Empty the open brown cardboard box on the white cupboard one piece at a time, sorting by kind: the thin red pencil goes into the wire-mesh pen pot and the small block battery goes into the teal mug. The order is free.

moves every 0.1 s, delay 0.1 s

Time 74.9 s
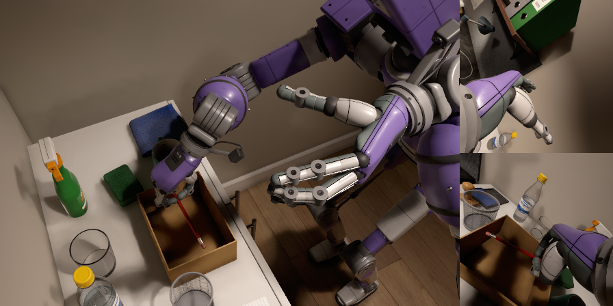C551 R469689374492600501419494442000t518536606i519553607m507544567r490541559e501681452 L514586327401499510510487599096t515512623i521394624m504394625r487393622e589641306

R502458483508487511500m500501498r500501498
R502469478508487512500
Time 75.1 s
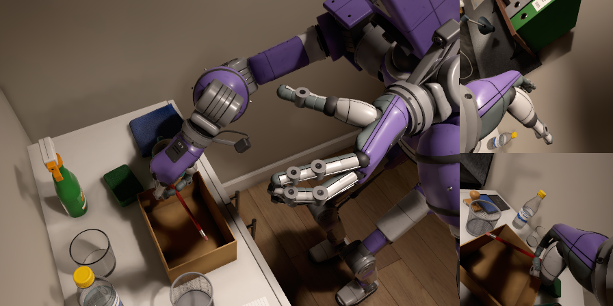C551 R469679370483598505426491434000t518536606i519553607m507544566r490542558e500674448 L514586327401499510510487599096t515512623i521394624m504394625r487393622e589641306

R502477475508487512500
R502483474508488512500
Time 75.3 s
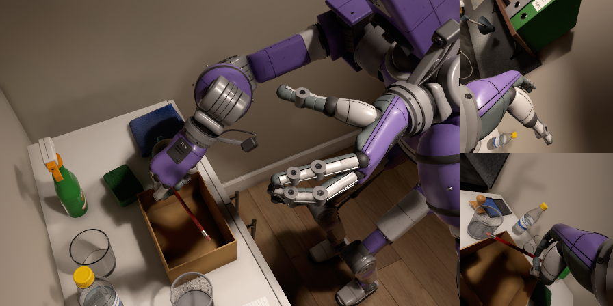C551 R469674365474596509433489426000t518536606i519553607m507545565r490542557e499669443 L514586327401499510510487599096t515512623i521394624m504394625r487393622e589641306

R502487472507487513500
R502491470507487513500
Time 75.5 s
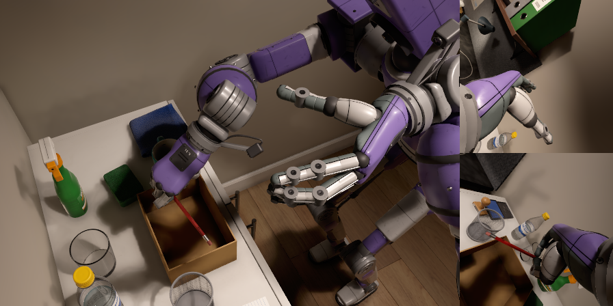C551 R469671359463592512442487419000t518536606i519553607m507545565r490542557e500665439 L514586327401499510510487599096t515512623i521394624m504394625r487393622e589641306

R502493471507487512500
R502494470508487512500
